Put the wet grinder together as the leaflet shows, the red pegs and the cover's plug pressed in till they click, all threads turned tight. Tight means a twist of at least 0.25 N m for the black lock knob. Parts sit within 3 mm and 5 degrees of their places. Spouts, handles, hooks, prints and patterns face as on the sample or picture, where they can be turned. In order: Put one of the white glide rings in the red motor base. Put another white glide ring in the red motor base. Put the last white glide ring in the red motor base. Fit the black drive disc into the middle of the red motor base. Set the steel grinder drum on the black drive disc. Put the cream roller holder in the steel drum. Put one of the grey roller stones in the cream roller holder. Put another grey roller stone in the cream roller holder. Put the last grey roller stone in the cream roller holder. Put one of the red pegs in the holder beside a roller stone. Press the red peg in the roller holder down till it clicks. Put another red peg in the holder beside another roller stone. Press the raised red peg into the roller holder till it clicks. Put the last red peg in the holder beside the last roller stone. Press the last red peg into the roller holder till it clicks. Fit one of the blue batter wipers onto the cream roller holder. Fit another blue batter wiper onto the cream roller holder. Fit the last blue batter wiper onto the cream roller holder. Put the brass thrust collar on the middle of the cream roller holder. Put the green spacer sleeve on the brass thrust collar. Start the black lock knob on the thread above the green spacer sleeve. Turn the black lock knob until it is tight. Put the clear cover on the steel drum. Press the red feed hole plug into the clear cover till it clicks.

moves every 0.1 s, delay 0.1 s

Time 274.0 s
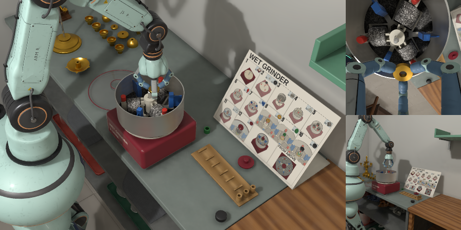C547 R482774533500600499590499455030t500476632i520511632m480511631e422655502

R493501518501498501500
R497501508
hold
hold
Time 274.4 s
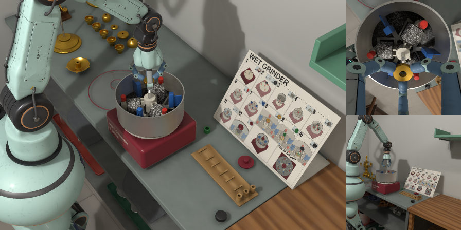C547 R479774542500600500591500459030t500476632i520511632m480511631e422655504

hold
R500509500
R501518501
R501519501
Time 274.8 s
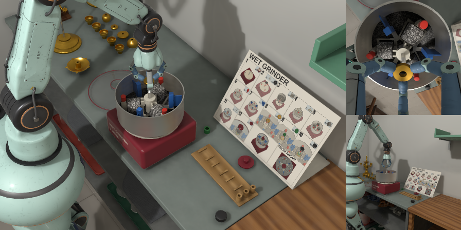C547 R479776541500600500591500459030t500476632i520511632m480511631e423656505

R501515500
R500512500
R500511500
R500511500
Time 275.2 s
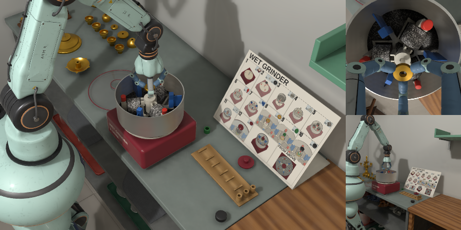C547 R479783542500600500591500459030t500476632i520511632m480511631e428658508

R500511500
R500514500
R500515500
R500513500
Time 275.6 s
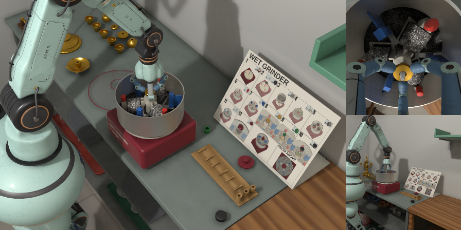C547 R479788542500600500591500459030t500476632i520511632m480511631e431660510

R500510500
R500505500
hold
R500501500i495495497
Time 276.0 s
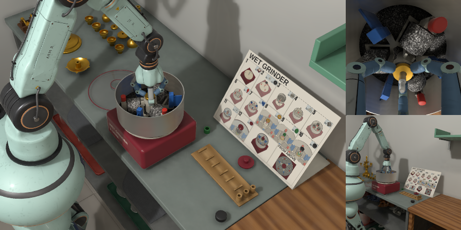C547 R479793542500600500591500459030t500476631i520511631m480511631e433661512

hold
Rt500503499i496497498m505497498
Rt500501500i498499500m502499500
Rt500499500i501501500m499501500
Rt500497500i502502500m497502500
Rt500496500i503502500m497502500
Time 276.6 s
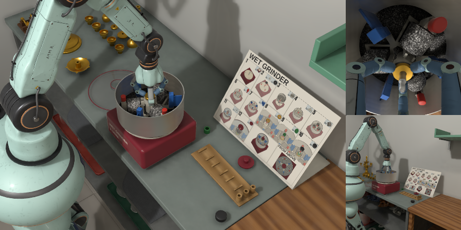C547 R479793542500600500591500459032t500475632i521511632m479512632e433661512

Rt500497500
hold
Rt500498501
R500499500
R500494500i501501500
